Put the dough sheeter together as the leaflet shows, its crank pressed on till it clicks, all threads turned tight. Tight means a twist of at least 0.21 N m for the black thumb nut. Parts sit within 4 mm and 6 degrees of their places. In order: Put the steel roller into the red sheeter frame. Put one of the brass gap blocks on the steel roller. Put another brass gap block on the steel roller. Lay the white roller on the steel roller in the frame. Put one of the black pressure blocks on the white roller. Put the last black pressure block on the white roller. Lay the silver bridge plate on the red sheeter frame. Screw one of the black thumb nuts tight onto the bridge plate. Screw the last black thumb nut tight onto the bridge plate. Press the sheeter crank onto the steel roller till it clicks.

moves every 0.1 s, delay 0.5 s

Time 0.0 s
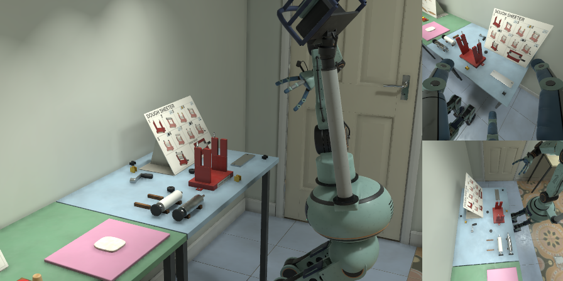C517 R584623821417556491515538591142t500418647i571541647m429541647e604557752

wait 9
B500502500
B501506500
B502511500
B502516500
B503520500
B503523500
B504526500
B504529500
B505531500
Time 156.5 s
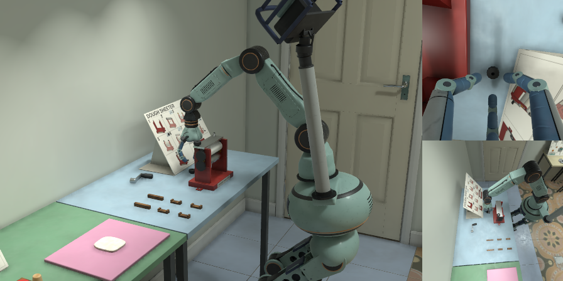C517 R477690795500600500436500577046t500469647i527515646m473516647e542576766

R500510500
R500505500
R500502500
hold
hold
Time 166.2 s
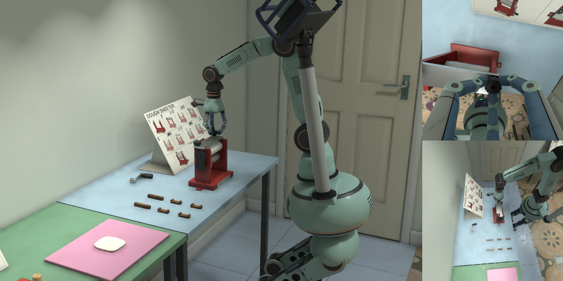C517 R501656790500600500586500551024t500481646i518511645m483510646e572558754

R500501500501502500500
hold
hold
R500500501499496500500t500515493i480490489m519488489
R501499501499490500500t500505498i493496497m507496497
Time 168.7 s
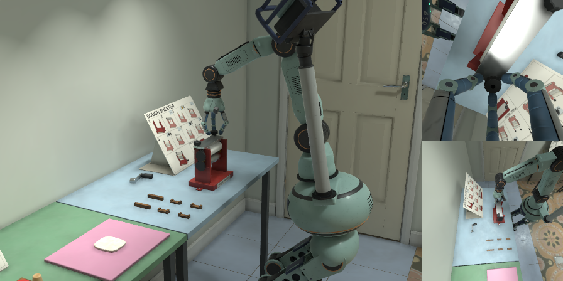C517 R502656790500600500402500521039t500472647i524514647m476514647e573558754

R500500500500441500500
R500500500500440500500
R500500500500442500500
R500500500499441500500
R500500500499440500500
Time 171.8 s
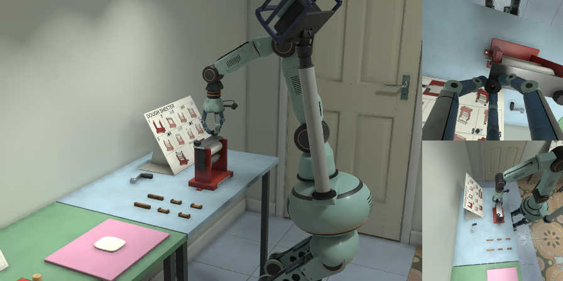C517 R502656790500600500416500445024t500480646i518509646m483511646e573558754

R500499501500556500500
R500499501501556500500
R500500501501555500500
R500499501500556500500i473489484m524483484
R500499501500556500500
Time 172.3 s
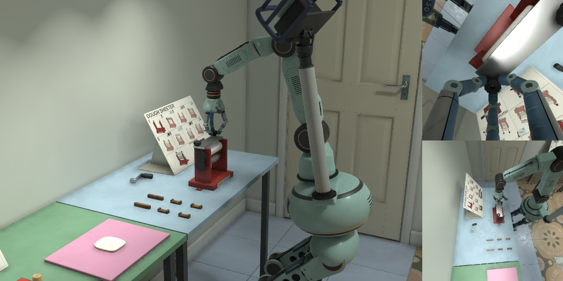C517 R502656790500600500417500555024t500480646i518509646m483511646e572558754

R500500501500557500500
R501499501501555499500
R501499501501556499500
R501500500500555500500
R501499500500555500500
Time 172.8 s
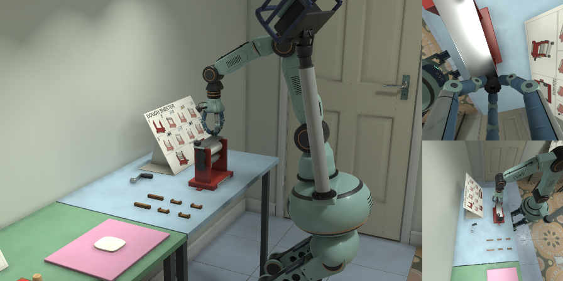C517 R501656790500600500508500600024t500480646i517510646m482510646e572558754

R501499500501555499500
R500500500501557499500
R500499500500552500500i476488484
R500499500500532500500
hold
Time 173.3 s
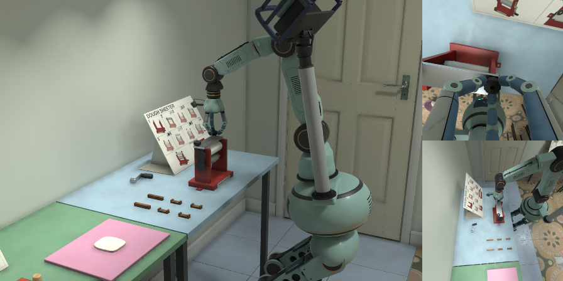C517 R501656790500600499590501543024t500480646i517510646m482510646e572558754

Rt500518491i479489487m523486486
R500499500500500500500t500514494i483491491m519488490
Rt500510496i487493494m514491493
R500499500500497500500t500504499i495498498m505497498
R500500500500491500500t500499500i501500500m499500500
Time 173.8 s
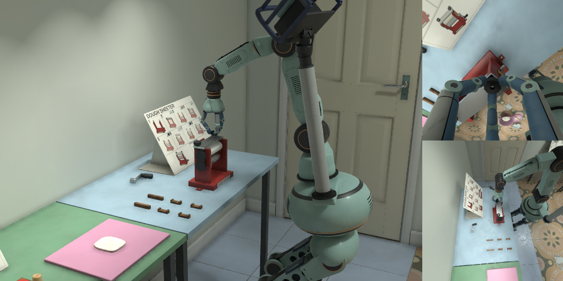C517 R502656790500600500596500473024t500480646i517510646m481510646e572558754

R500500500500471500500t500497500i502501500m498501500
R500500499500452500500t500495499i504502499m497502499
R500500499500444501500t500494499i506502499m496504499
R500500500500441501500t500496500i506502500
R500500501500441500500i503501501m498502500
R500500500499442500500
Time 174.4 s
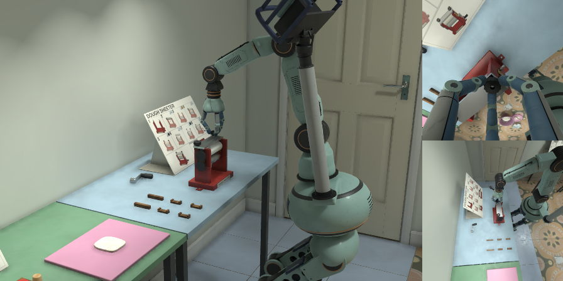C517 R502656790500600500600500494029t500478647i518512647m479510647e572558754

R500500500499441500500m501500500
R500500500500441500500
R500500500500442500500
R500500500499442500500
R500500500499441500500
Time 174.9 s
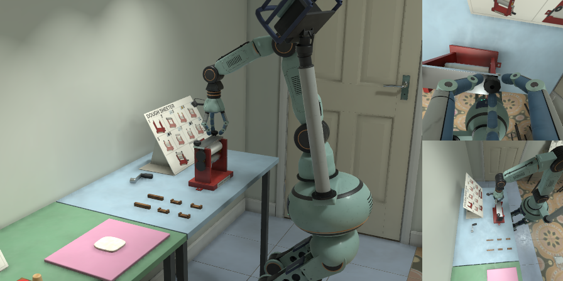C517 R502656790500600500561500579040t500472646i524514646m475514646e572558754

R500500500499440501500
R500500500500440501500
R500500500500441500500
R500500500500442500500
R500500500499441500500
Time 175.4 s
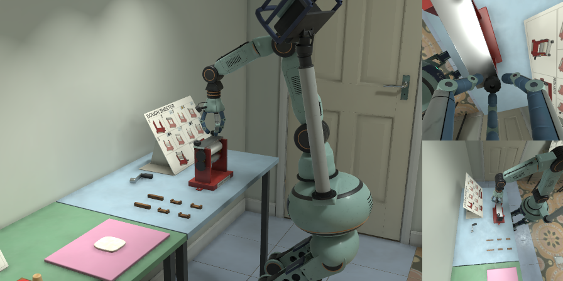C517 R502656790500600500456500590039t500472646i524514647m476514646e572558754

R500500500499441500500
R500500500500442500500
R500500500500441501500
R500500500500441501500
R500500500500441500500
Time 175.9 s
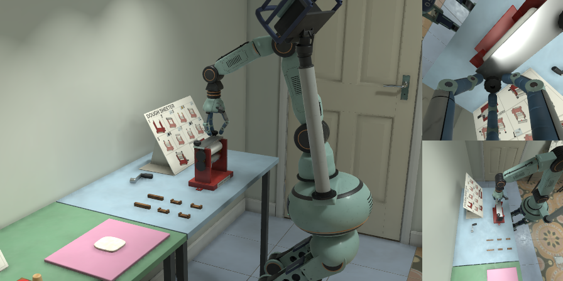C517 R502656790500600500400500499039t500472646i524514647m476514646e573558754

R500500500500442500500
R500500500500442500500
R500500500500441500500
R500500500499441500500
R500500500499445500500
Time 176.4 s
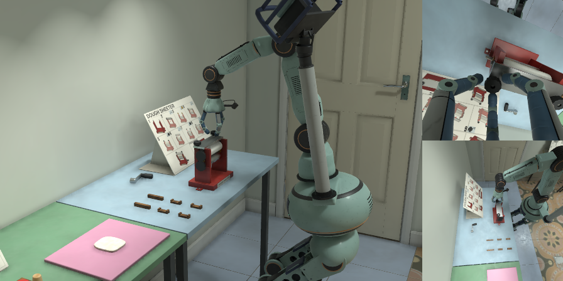C517 R502656790500600500457500410039t500472646i524514647m476514646e573558754

R500500500500465501500
hold
R500500500500498500500
hold
hold
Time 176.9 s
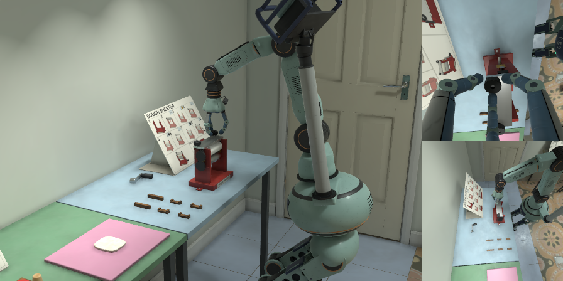C517 R502656790500600500561499421039t500472646i524514647m476514646e572558754

R500500500500503500500t500504500i495498500m503498500
R500500500500507500500
R500500500500509500500t500504500i495497500m503498500
R500500500500512500500t500504500i495497500m504498500
R500500500500518500500t500504501i496497500
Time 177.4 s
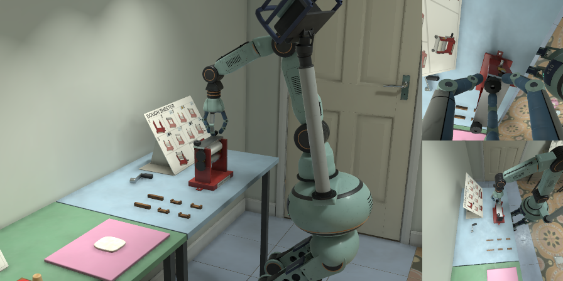C517 R501656790500600500576500435039t500472646i524514647m476514646e572558754

R500500500500526500500t500504500i500500499m501500500
R500500500500539500500t500503498i493497497m505497498
R500500500501550499500t500511494i482491491m515490492
R500500500501554499500t500518490i473486484m523485485
R500500500500557500500t500520490i472486482m525484484
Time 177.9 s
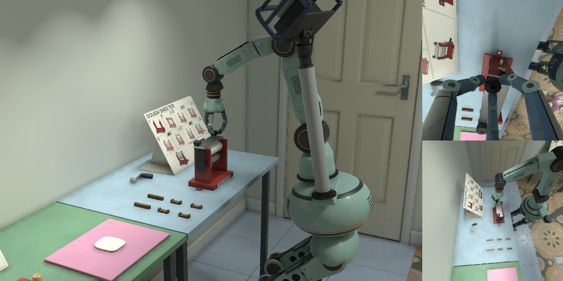C517 R502656790500600500561500421029t500478647i519510647m480512647e572558754

R500500500500557500500
R499499500500556500500i473486483
R499499500501555500500
R499499501501556500500
R499499501500557500500
